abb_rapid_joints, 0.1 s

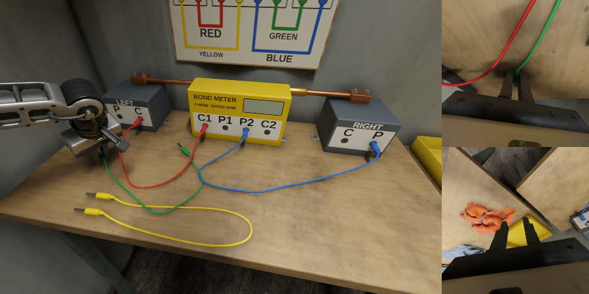R joints 121 100 -90 135 -92 104 -122, 306 -403 183, 34 -17 -93, 43 90 -1, 32. L joints 105 80 -118 111 -115 82 -76, 401 461 19, 14 36 -92, -93 36 0, 12. Torso joints 364. Base. Head 18 41. Camera 121 27 396, 72 24 -65, 31 -95 0
T_ROB_R: MoveAbsJ [120.7,99.6,-90.3,135.1,-91.9,104.1,-121.7], vmax, fine, tool0;
T_ROB_R: g_MoveTo 31.6;
T_ROB_L: MoveAbsJ [105.1,79.6,-117.8,110.7,-114.7,81.6,-76.4], vmax, fine, tool0;
T_ROB_L: g_MoveTo 12.2;
Set_torso [364.1];
Set_base [0.0,0.0,0.0];
Set_head [18.3,40.7];

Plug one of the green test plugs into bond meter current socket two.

T_ROB_R: MoveAbsJ [120.7,99.6,-90.4,135.1,-91.9,104.0,-121.7], vmax, fine, tool0;
T_ROB_L: MoveAbsJ [108.5,81.9,-114.3,116.2,-112.8,86.0,-80.0], vmax, fine, tool0;
T_ROB_L: g_MoveTo 0.0;
Set_base [0.1,0.0,0.0];
Set_head [18.5,40.7];
